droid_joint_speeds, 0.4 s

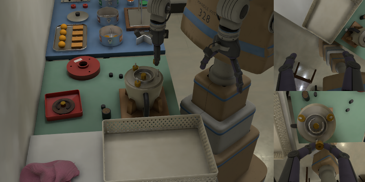R joints 119 13 -106 125 -67 16 -30, 285 -124 229, 0 -1 -100, -61 -80 1, 19, tips 0 -17 146, 0 18 146. L joints 149 27 -119 114 -70 46 -98, 332 224 381, 0 0 -100, 0 -100 0, 126, tips 0 75 146, 0 -74 147. Torso joints 481. Base. Camera 1102 774 1103, -47 -59 -65, -78 63 0

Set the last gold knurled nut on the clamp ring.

[-0.05, -0.10, -0.08, -0.05, 0.08, -0.08, -0.07, 0.97, 0.000, 0.000, 0.000, 0.000, 0.000, 0.000, 0.00, 0.00, 0.00, 0.00, 0.00, 0.00, 0.00, 0.00, 0.000, 0.000, 0.000, 0.000, 0.000, 0.000, -0.002, 0.000, 0.000, 0.000]
